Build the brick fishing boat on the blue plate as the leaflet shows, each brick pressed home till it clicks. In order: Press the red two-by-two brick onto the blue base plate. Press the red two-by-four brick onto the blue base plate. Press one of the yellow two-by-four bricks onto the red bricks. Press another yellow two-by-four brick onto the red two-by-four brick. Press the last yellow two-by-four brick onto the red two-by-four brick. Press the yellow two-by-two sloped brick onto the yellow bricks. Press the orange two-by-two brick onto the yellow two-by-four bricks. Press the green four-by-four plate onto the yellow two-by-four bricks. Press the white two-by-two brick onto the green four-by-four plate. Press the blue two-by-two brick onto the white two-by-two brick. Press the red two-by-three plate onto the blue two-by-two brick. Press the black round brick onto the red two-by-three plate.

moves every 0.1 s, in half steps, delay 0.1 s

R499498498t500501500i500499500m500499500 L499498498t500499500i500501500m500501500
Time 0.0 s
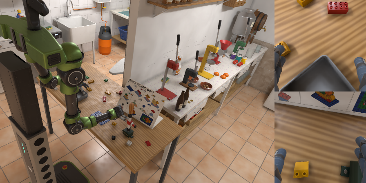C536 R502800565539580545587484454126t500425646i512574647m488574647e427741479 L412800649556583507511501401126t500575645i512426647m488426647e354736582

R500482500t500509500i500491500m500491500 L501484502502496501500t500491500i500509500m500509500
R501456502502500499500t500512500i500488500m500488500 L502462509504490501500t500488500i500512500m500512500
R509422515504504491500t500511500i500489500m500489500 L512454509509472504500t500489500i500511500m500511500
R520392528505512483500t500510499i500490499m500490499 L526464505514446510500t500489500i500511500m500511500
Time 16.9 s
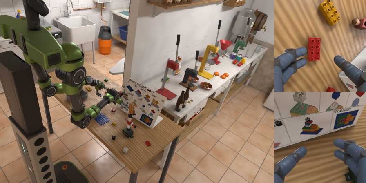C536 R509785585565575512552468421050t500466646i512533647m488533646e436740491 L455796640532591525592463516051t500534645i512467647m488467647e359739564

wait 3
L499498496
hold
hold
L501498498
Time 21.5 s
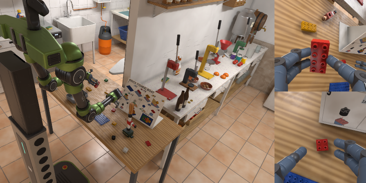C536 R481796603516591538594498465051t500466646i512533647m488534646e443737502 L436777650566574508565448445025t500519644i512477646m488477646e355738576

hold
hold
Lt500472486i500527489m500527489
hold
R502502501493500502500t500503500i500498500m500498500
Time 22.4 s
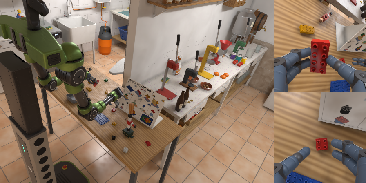C536 R482798603512595529594498466037t500474644i512528646m488528646e446736507 L433774651570571507560447440025t500519644i512477646m488477646e354737576

R510542511454500519500t500494501i500503501m500503501
R505548505466500512500
R502548499481500508500 L499498498
R499538496
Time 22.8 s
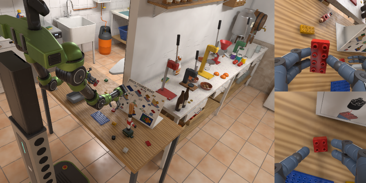C536 R483804605502600505594500466040t500471645i512528646m488528646e456725525 L434774651570571507560447440025t500519644i512477646m488477646e354737576

R500522494
hold
hold
hold
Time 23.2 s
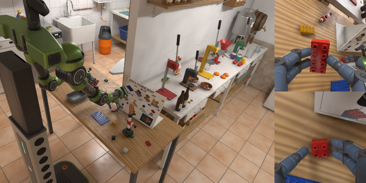C536 R483810605500600500594500466044t500469645i512530647m488530647e459722530 L433774651570571507560447440025t500519644i512477646m488477646e354737576

R498500499t500504500i500496500m500496500
R498500499502500499500t500505500i500495500m500495500
Ri500495500m500495500
Rt500505500i500495500m500495500 Lt500473487
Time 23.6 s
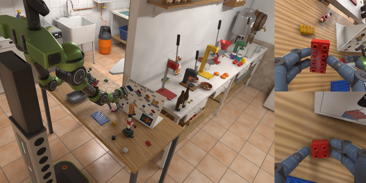C536 R483810605500600500594500466037t500472645i512526647m488527647e459722530 L433774651570571507560447440025t500519644i512477646m488477646e354737577

R499498498t500504500i500495500m500495500
R499494498t500504500i500495500m500495500
R501476498501502498500t500502500i500495500m500495500
R503456497504508493500t500506498i500495498m500495498
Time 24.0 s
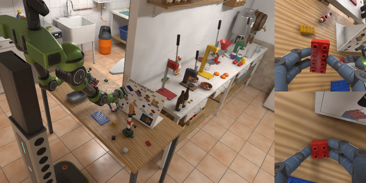C536 R483810605500600501594500466030t500476645i512522647m488522647e458722529 L433774651570571507560447440025t500519644i512477646m488477646e354737576

R505460489514524479500t500520493i500486495m500486495
R505476474526540463500t500531485i500477490m500477490
R503480449536550449500t500533483i500475489m500475489
R503472426540556442500i500473489m500474489
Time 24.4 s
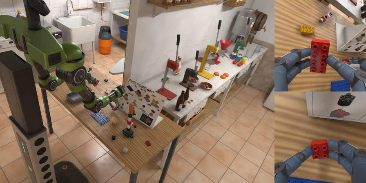C536 R484805603515599508587491452025t500479644i512521646m488521646e451730519 L434774651570571507560447440025t500519644i512477646m488477646e354737576

R508452399542560443500
R512438381542564449500m500473489
R518428376539560461500i500473488
R517430387534554472500
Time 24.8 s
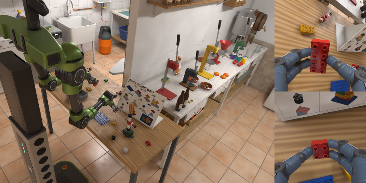C536 R487797587549585518560482422025t500479644i512521646m488521646e434741489 L433774651570571507560447440025t500519644i512477646m488477646e354737577

R514440407530544481500
R510454428522534487500
R508470454514520493500
hold
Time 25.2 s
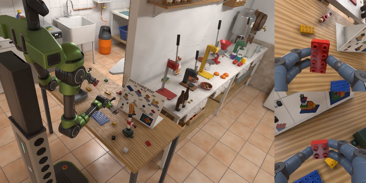C536 R489787572562577517537491408025t500479644i512521646m488521646e424740469 L433774651570571507560447440025t500519644i512477646m488477646e354737577

hold
hold
hold
Lt500474488i500528488m500528488
hold
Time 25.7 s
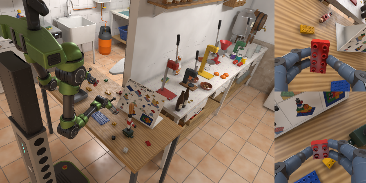C536 R490786571563576517535492407025t500479644i512521646m488521646e423740467 L433774651570571507560447440025t500519644i512477646m488477646e354737577

R499500498
hold
R499502498
hold
hold
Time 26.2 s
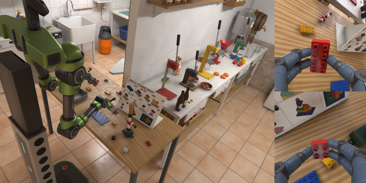C536 R489786570563576517535492407025t500479644i512521646m488521646e423740467 L433774651570571507560447440025t500519644i512477646m488477646e354737577

R499498498
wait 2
Rt500530485m500473488 B501505496
B504513489
B507522482
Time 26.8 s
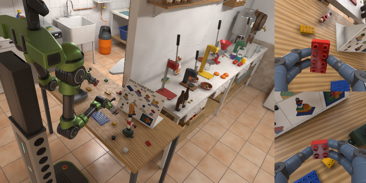C536 R489786570563576517535492407025t500479644i512521646m488521646e422740467 L434774651570571507560447440025t500519644i512477646m488477646e354737577

B509531475
B512540468
B514546462
B516551458
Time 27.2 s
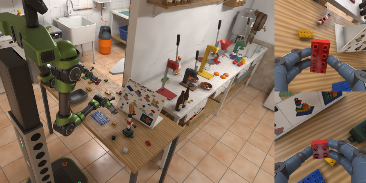C536 R487786573564576512528492404025t500479644i512521646m488521646e413740475 L438773658570571502555447435025t500519644i512477646m488477646e353737590

B518556454
B520559451
B520561450
B520562449
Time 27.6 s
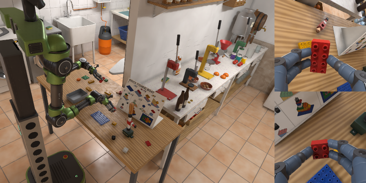C536 R483786579565576503514492401025t500479644i512521646m488521646e396740492 L446773670570571492546447428025t500519644i512477646m488477646e353737614

B520561450
B519559451
B517555454
B516550458
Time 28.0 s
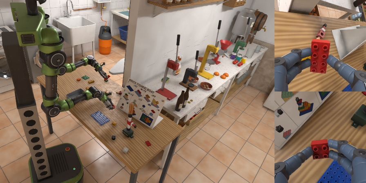C536 R480786586565576493499492400025t500479644i512521646m488521646e380740513 L457774682568571481534447422025t500519644i512477646m488477646e356737641

B514544464
B512537469
B509530476
B506521483
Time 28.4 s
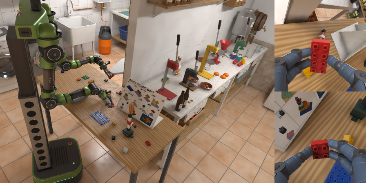C536 R478786592564576486487492401025t500479644i512521646m488521646e371740530 L467774689565571473525447419025t500519644i512477646m488477646e362737660

B503512490
hold
hold
hold
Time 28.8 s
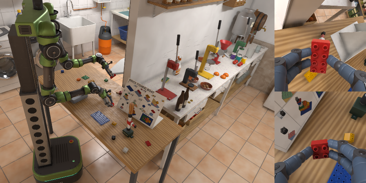C536 R478786593563576483484492402025t500479644i512521646m488521646e368740536 L470774691564571471522447418025t500519644i512477646m488477646e364737665

hold
hold
hold
hold
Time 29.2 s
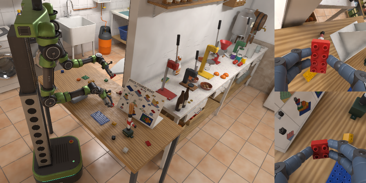C536 R478786592563576484484492402025t500479644i512521646m488521646e368740536 L470774690564571471522447418025t500519644i512477646m488477646e364737665

hold
Lt500474489i500527488m500527488
hold
hold
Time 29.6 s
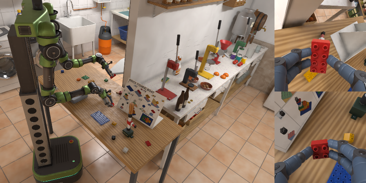C536 R478786593563576484484492402025t500479644i512521646m488521646e368740536 L469774691564571471522447418025t500520644i512478646m488478646e364737665

hold
Lt500472487
R492504492503504503500t500529486i500472487
R477516469509516513500
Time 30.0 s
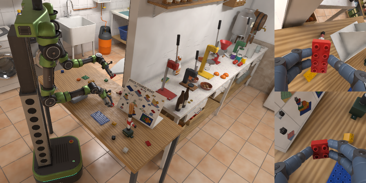C536 R478786593563576484484492402025t500479644i512521646m488521646e368740536 L470774691564571471522447418025t500521645i512479645m488479645e364737665

R461528444518530525500
R448540422525546540500
R442546415530556551500
R449548418530560558500
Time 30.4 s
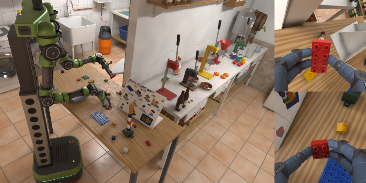C536 R472791585551584482471498404025t500479644i512521646m488521646e364739535 L470774691564571471522447418025t500521645i512479645m488479645e364737665

R458542431530560558500
R472532447530556553500
R481528462525546546500
R488532476519532532500
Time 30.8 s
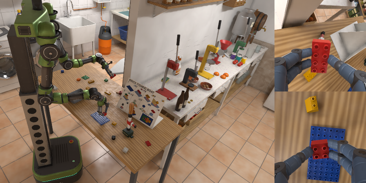C536 R464798573515598488440499420025t500479644i512521646m488521646e363739539 L469774691564571471522447418025t500521645i512479645m488479645e364737665

R491536487511520520500
R493528494
R496516499
R498508499
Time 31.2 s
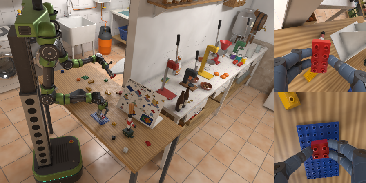C536 R462804571498600496429496430025t500479644i512521646m488521646e366740541 L470774691564571471522447418025t500521645i512479645m488479645e364737665

hold
hold
hold
R498506499
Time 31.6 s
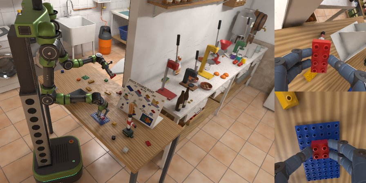C536 R462805571498600496429496430025t500479644i512521646m488521646e367740541 L470774691564571471522447418025t500521645i512479645m488479645e364737665

R498514501
R498514501
R500510500
R500508500
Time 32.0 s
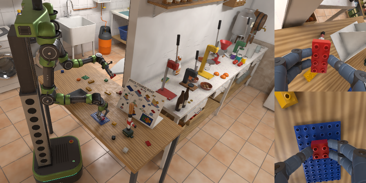C536 R462807571498600496429496430025t500479644i512521646m488521646e367740541 L470774691564571471522447418025t500521645i512479645m488479645e364737665

R498510499
R498514499m500472487
R499520498
R499524498
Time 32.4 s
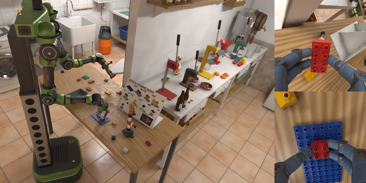C536 R462809571498600496429496430025t500479644i512521646m488521646e367740541 L469774691564571471522447418025t500521645i512479645m488479645e364737665

R498526499
R496524499t500531484i500474489m500474489
R497522497
R497516497
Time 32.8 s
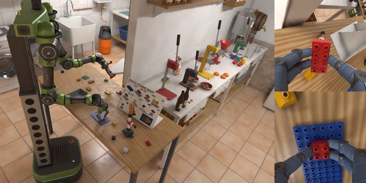C536 R462810571499600496429497430025t500480643i512521646m488522646e368740541 L469773691564571471522447418025t500521645i512479645m488479645e364737666

R497508497
R497504497
R497502497
hold
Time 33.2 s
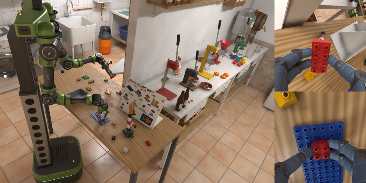C536 R462809571498600496429496430025t500480643i512522646m488522646e368740541 L470774691564571471522447418025t500521645i512479645m488479645e364737666

R497502497
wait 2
Rt500516494i500486496m500486496
R498500499t500501500i500499500m500499500
Rt500499500i500501500m500501500
R500494500t500498500i500503500m500503500
R497472503502498499500t500497500i500503500m500503500
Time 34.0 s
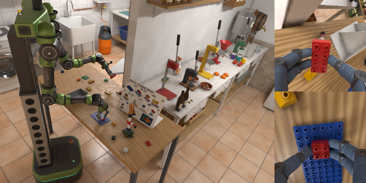C536 R462809571498600496429496430028t500478644i512523646m488523646e368740541 L469774691564571471522447418025t500521645i512479645m488479645e364737665

R495444513508492494500t500492500i500509500m500508500
R480422536518478480500t500482501i500516500m500516500
R465414563528466464500t500475501i500523500m500523500
R451424595536454456500t500480501
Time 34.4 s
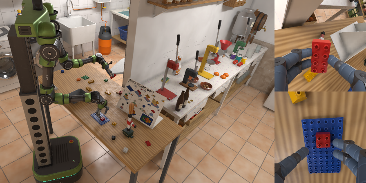C536 R461800575505600502434505425052t500465645i512535647m488535646e364740541 L470774691564571471522447418025t500521645i512479645m488479645e364737665

R444438620538448456500m500511500
R442458634534446463500
R443472640530446471500
R440484643524444477500
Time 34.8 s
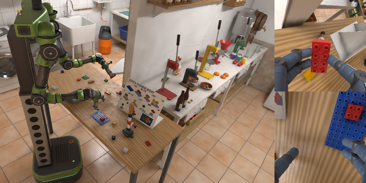C536 R453790596524594526463533413082t500450645i512549647m488549647e353736534 L469773691564571471522447418025t500521645i512479645m488479645e364737665

R436490644520440480500
R429496645514438479500
R425498644510436476500
R421504643507436475500
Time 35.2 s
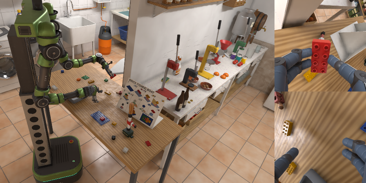C536 R442789620524587543498544410083t500450645i512549646m488549647e359737529 L470774691564571471522447418025t500521645i512479645m488479645e364737665

R420506640503434474500
R418508640497434472500
R418510640492436473500
R416510639488438476500
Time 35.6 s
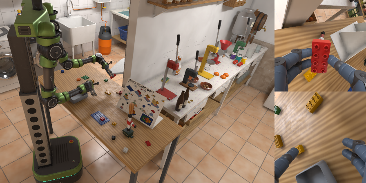C536 R431789641520584551533543416083t500450645i512549646m488549647e371740532 L469774691564571471522447418025t500521645i512479645m488479645e364737665

R415510637482442481500
R421510628476450488500
R431512614473460493500
R449522584478474498500 Lt500471486i500525489m500525489
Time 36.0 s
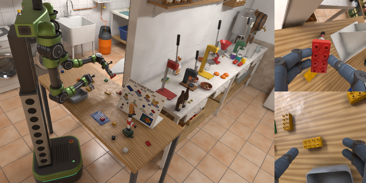C536 R416792667513588547566528430083t500450645i512549646m488549647e383741548 L470774691564571471522447418025t500521645i512479645m488479645e364737665

R466530553485486500500
R479526524493494502500
hold
hold
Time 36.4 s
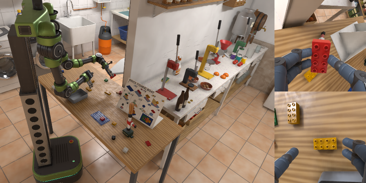C536 R411796676509591540572521434083t500450645i512549646m488549647e387739561 L469774691564571471522447418025t500521645i512479645m488479645e364737665

R499500498
hold
hold
hold
R500504500487498503500t500503500i500497500m500497500
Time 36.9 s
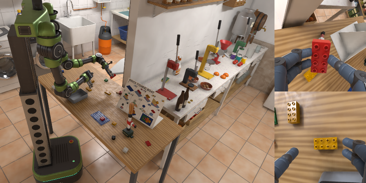C536 R410797676509591540572522434083t500450645i512549646m488549647e387739562 L469774691564571471522447418025t500521645i512479645m488479645e364737665

R501508504472498505500t500508500i500494500m500494500
R504516509456498509500t500503500i500497500m500497500
R505524512446500511500
R505536512448500511500t500498500m500501500
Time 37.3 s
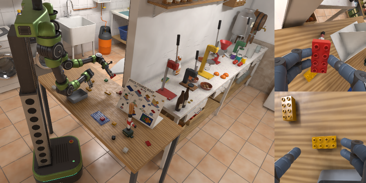C536 R411798676506596528572515432074t500455645i512546646m488545647e390737569 L469774691564571471522447418025t500521645i512479645m488479645e364737665

R504544509456500509500
R501548502472500505500
R499544498
R499530496
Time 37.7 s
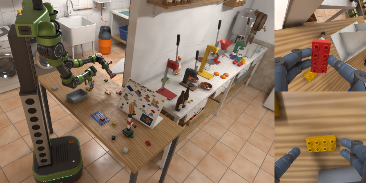C536 R412805678500600503572502430076t500453645i512546646m488546647e395731585 L470774691564571471522447418025t500521645i512479645m488479645e364737665

R499514496
hold
hold
R499500498
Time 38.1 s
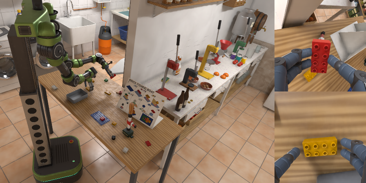C536 R412810678500600499572500430076t500453645i512546646m488546647e396729587 L469774691564571471522447418025t500521645i512479645m488479645e364737665

hold
Rt500505500i500495500m500495500
R499500498502500501500
Rt500505500i500495500m500495500
